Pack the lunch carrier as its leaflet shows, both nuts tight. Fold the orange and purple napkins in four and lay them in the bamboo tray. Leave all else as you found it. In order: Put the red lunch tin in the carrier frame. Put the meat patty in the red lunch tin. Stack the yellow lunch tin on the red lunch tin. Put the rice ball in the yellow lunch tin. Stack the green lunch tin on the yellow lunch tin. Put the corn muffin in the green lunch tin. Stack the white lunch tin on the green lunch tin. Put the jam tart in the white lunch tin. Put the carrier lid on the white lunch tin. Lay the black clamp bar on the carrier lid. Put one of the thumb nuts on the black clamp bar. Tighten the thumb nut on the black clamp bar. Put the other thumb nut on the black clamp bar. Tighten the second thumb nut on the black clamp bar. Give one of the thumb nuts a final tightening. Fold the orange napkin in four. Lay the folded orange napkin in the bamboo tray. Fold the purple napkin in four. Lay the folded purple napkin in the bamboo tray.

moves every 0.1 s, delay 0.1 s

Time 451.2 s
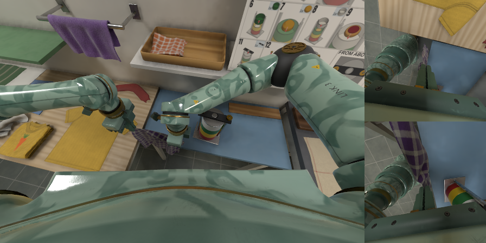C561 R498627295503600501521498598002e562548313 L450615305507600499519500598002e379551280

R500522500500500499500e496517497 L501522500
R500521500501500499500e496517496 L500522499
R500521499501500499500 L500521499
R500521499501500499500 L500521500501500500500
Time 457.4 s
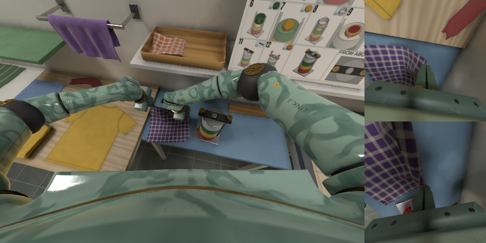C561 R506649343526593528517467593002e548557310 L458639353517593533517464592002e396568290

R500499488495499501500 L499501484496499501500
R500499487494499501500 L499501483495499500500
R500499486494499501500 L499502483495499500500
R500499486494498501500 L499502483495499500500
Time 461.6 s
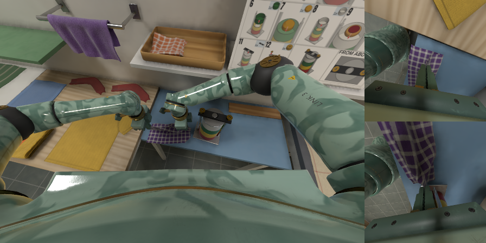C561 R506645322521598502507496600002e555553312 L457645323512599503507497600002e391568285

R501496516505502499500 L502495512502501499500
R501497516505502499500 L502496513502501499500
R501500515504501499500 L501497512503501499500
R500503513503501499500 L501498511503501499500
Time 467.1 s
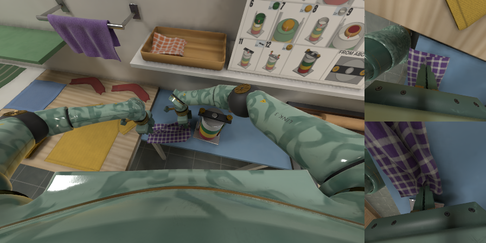C561 R507663330518597483502517599002e546569305 L458656321510599499506500600002e395574286

R500500495502500500500 L499501493e498498499
R500500495 L500502493501500500500e498498500
R500501495501500501500 L500502494e498500499
R500500496501500501500 L499502495e499502498
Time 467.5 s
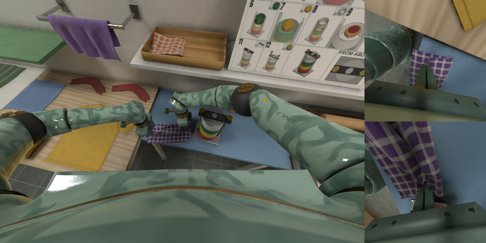C561 R507664328518597485502515599002e547568306 L458657318510599500506500600002e394573285

R500500496502501501500 L499503494
R500500495502500500500 L500503494
R500500495502500500500 L500504494
R500500496503500500500 L500504495
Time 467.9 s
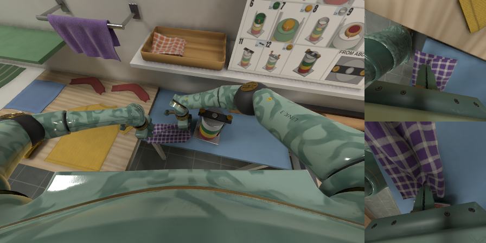C561 R507664326517598488502512599002e550568306 L458658316510599500506499600002e393574284

R500500497503500500500 L500504496
R500500496503500501500 L499504495
R500500495503500501500 L499504495
R500500496503500500500 L500504495
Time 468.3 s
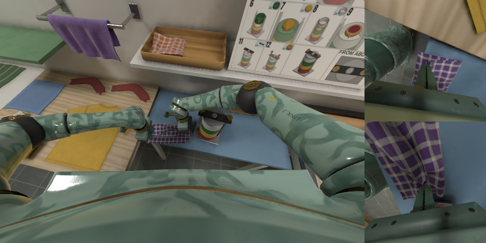C561 R507664324516598492502508600002e552567307 L457661313510599500506499600002e393575283

R500501496502500500500 L500504495
R500501496502500500500 L500504495
R500500495503500500500 L499503496
R500500496 L499503496
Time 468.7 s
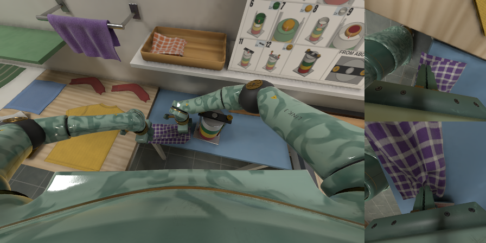C561 R506665322516599496502504600002e553567307 L457663311510599500506499600002e393576282

R500500497501500501500e505503499
L500501499
L500500499
hold
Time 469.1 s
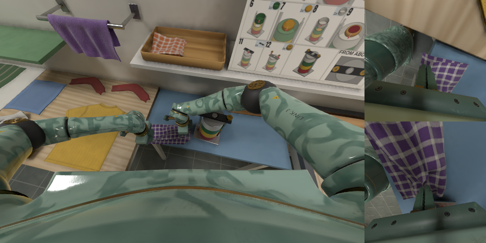C561 R506665321515599498502502600002e555567307 L457664310510599500506499600002e393577281

hold
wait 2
R500500499501500500500
R500499497 L500499499
R500499496501501501500 L501499497
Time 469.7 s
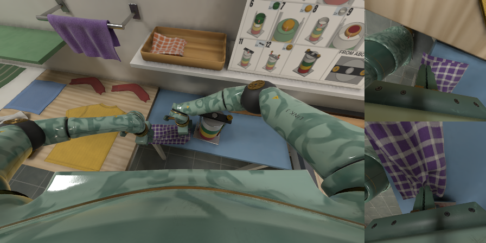C561 R506665321515599498502501600002e555567307 L457664310510599500506499600002e393577281

R500499496501501501500 L501499496499500500500
R500499495 L500499496
R501499495 L500500497
R500500495 L500500497
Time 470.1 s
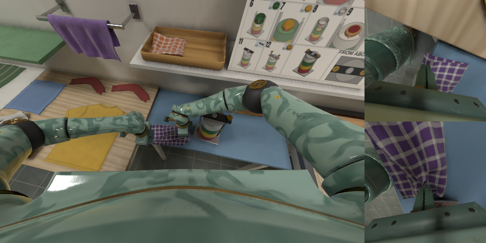C561 R506664319514599500503500600002e556567307 L457663309510599499506500600002e393577281

R500502496 L500500497
R500503496 L500501497
R500503498 L500502498
R500504499
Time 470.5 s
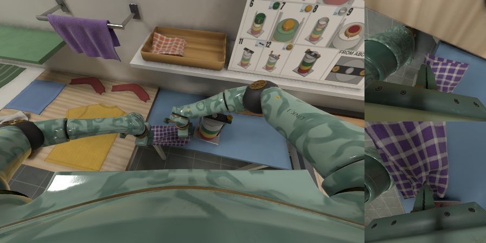C561 R506665318514599500503500600002e556567307 L457664308510599499506500600002e392577280

R500504499 L500501500
hold
hold
hold
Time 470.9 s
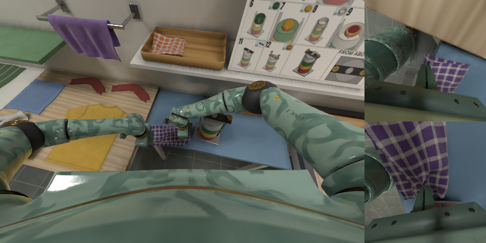C561 R506665318515599500503500600002e555568307 L457664308510599499506500600002e393577280

R501503497500500501522
R501503495
R500502495
R500501495
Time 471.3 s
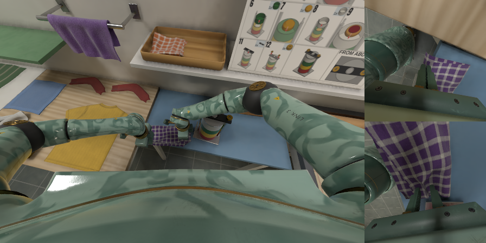C561 R506666316514599500503500600024e556568307 L457664308510599499506500600002e392577280

R500501496
hold
hold
R500502499
R500503499
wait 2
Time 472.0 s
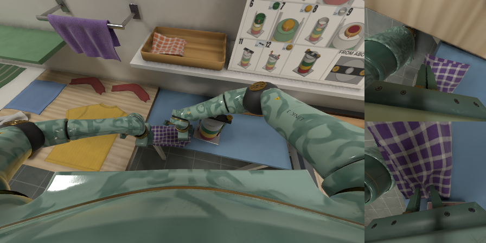C561 R506666315514599500503500600024e556568307 L457664308510599499506500600002e392577280

R500503500500500500524 L498500500
L496500500
L496500500
R501503499 L496499500
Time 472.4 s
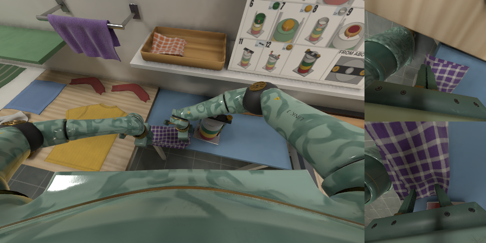C561 R506666316514599499503500600047e556568307 L456664308510599499506500600002e392577280

R501503500 L496499500
L497500500
L498500500
L499500500
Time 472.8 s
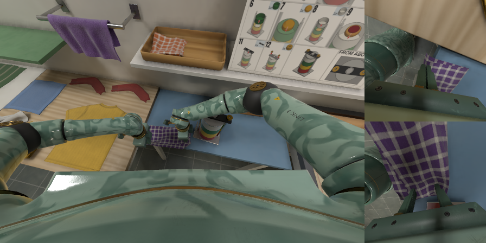C561 R506666316514599499503500600047e556568307 L454664308511599499506500600002e391576279

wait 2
R501503500501499499495 L500500500500500501540
L500500500500500500540
L500500500500499500537
hold
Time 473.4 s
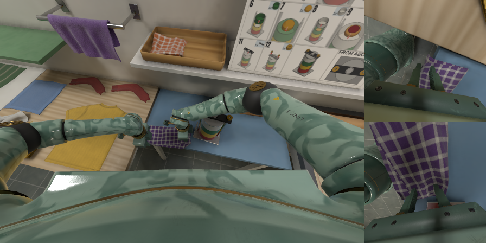C561 R506666316514599500502500600043e556568307 L454665308510599499506500600037e391576279

R501502501 L500498500500500500500
R501499500501501500500 L500495500
R500495500 L500491501
R499490500501501499500 L499488501
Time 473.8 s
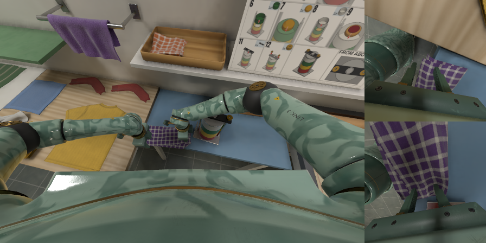C561 R506666315514599500503500600042e556568307 L454664308510599499505500600043e391576279

R498487499501501498500 L499487501500501500500
R496487497501501499500 L500488503500502500500
R496489497502504500500 L501490507499506500500
R495492497504509501500 L502492510499512499500
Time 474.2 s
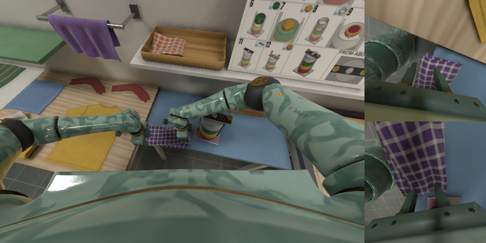C561 R506661315516599501504499600042e556565308 L454659308510599499506500600043e389573280

R494494497506512502500 L503493511499516498500
R493495497507514503500 L503494512498517498500
R493496496507514503500 L503495513498517498500
R492497496507514503500 L503495514498516499500
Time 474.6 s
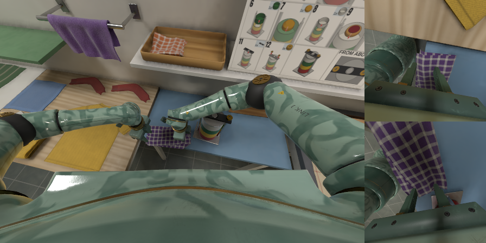C561 R503658314513599507521490597042e556564309 L455655314512599495528502596043e391571283

R492497496507514503500 L503496514498516499500
R492496495507514503500 L503495514499517498500
R492496495508514503500 L503495513499517498500
R493497495507514503500 L502495514499516498500
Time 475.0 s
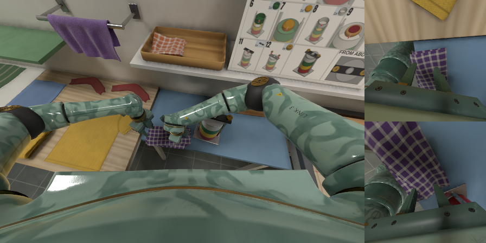C561 R499656312511598515543482589042e555565308 L456653320512599489552503585043e395570288

R493497496507514502500 L503496513499516498500
R492497496507514502500 L505497512498517499500
R492498496507513503500e489500499 L507497510499517499500
R493499497506514504500e490498499 L508498509499516499500
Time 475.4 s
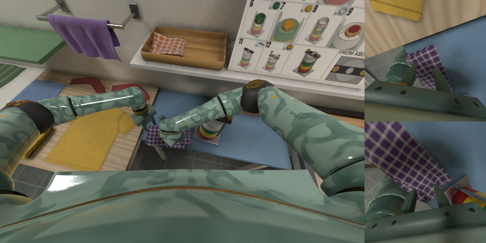C561 R496655310511597522559475577042e552567307 L457652325511598484570503572043e400570292

R492499498505514505500e492499499 L510500507499516499500
R493499498504514505500e493499499 L512502505500517499500
R493500497503514506500e495501499 L513503504500517499500
R493500498503514507500e497502499 L514503503500516499500
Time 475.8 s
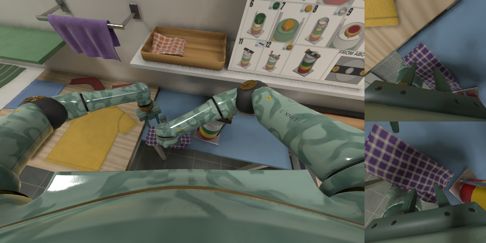C561 R492655309510595528578474557042e548567306 L462652329508598480588503548043e407571296

R493501498503514507500e496501499 L515503503499516499500
R493501498502514507500e495500499 L515502504499517499500
R493501499502515506500e496502498 L514502504500517499500
R493501499503514506500e494502498 L514503503500516499500
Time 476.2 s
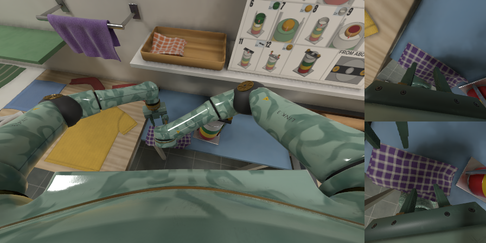C561 R489655308507595530591481538042e547567306 L468653331503597477597502524043e416573299

R492501499503514507500e495502498 L513504502500516499500
R492501499503514507500 L513504502500517499500
R493501499503514506500 L512504500500513499500
R494502499503514506500e494502498 L511504499500506500500
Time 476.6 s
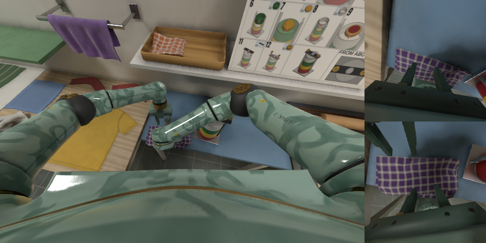C561 R486656308505594533598490516042e545569305 L474655332499597476600501498043e425574301

R493503499503513506500e493500498 L509505498
R493503500502511505500e495503497 L509506497
R494505501501507504500 L508506496
R495507502 L509506495
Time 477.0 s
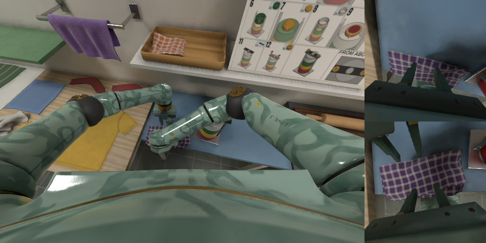C561 R483657308503593536600497498042e542570303 L478657332497597476600501493043e430576301

R496507501 L507505496
R497506501 L505504497
L504502498
R500501500
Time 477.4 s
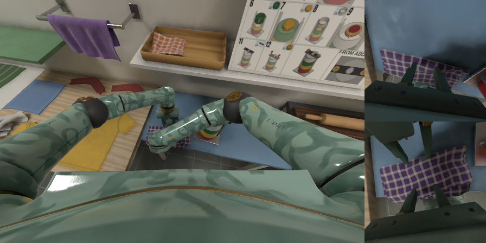C561 R481660309503593536600500493042e541573302 L482659330497597476600501493043e432577300

R500500500
hold
hold
hold
R500501500501501500500 L500501499
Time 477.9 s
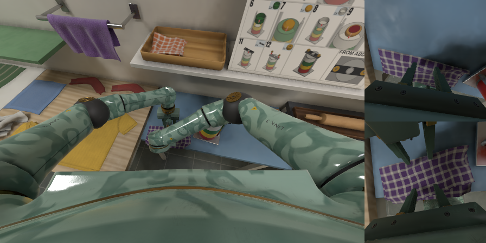C561 R481660309502593536600500494042e541573301 L482660330497597476600501493043e433577300

R500502500 L500502498
R500503500 L500504498499500499500
R500504500501500500500 L500505498
R500504500 L500505498
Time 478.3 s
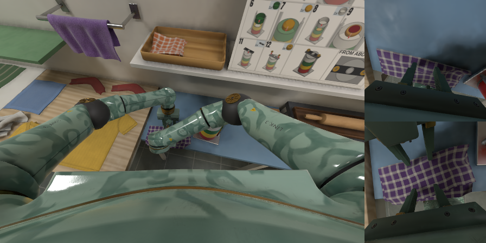C561 R481662309503593537600500493042e540573301 L482661329498597475600500493043e433578300

R500504500502500500500 L500505498499500500500
R500504500 L500505498
R500504500 L500505499
R500503500 L500504500
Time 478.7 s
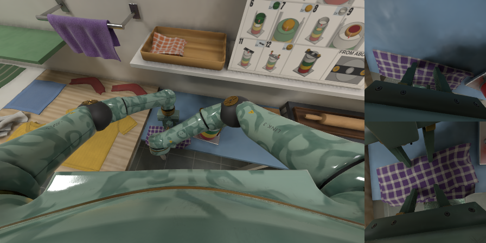C561 R481663309503592539600500493042e540575300 L482663329498597474600500493043e434579299

R500503500 L500503500
R500503500 L500503499
R500503500 L500504499
L500503500
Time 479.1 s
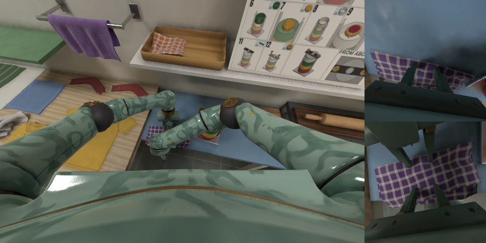C561 R481665310503592539600500492042e539576299 L482665329498597474600500493043e435580299

R500503500 L500504500
hold
hold
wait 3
R500503500500500500497 L500503499500500499497
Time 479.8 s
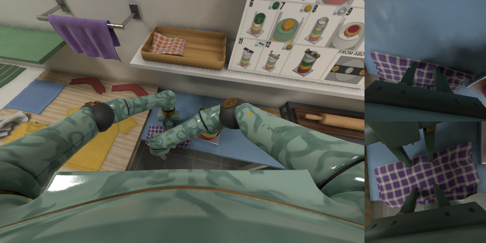C561 R481665310503592539600500492042e539576299 L482665329498597474600500493043e436580299

hold
R500503500499500500497 L499503499500500500497
R501503500
R501503500500501500497 L500503499499500499497
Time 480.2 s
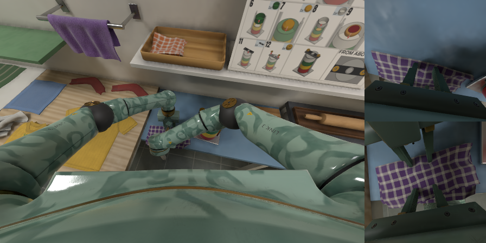C561 R480665310503592540600500493037e539576299 L482665329498597475600500493038e435580299

hold
R501503500500500500497 L500503499500500500497
hold
R501503500499500500497 L500503499500500500497
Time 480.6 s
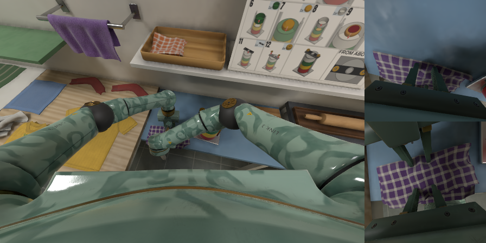C561 R480665310503592540600500492032e539576299 L482665329498597474600500493033e435580299

hold
R501503500500500500497 L500503499500500499497
hold
R501503500499500500497 L500503499499500500497
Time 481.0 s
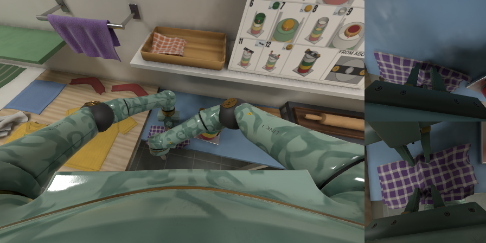C561 R480665310503592539600500492028e539576299 L482665329498597474600500493028e435580299

hold
R501503500500500500497 L500503499500500499497
hold
R501503500500500500497 L499503499500500500497
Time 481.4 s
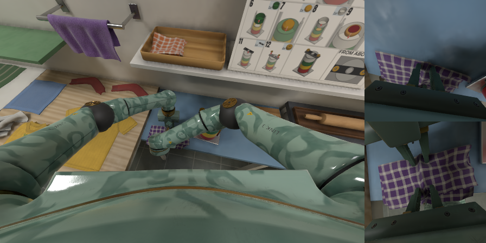C561 R480665310503592539600500492023e539576299 L482665329498597474600500493023e435580299

L500503499
R501503500499500500497 L500503499500500500497
hold
R501503500500500500497 L500503499499500499497
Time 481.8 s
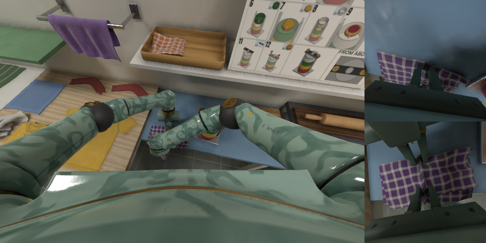C561 R480665310503592539600500492019e539576299 L482665329498597475600500493018e435580299

hold
R501503500499500500497 L500503499500500500497
hold
R501503501500501500497 L500503499500500500497
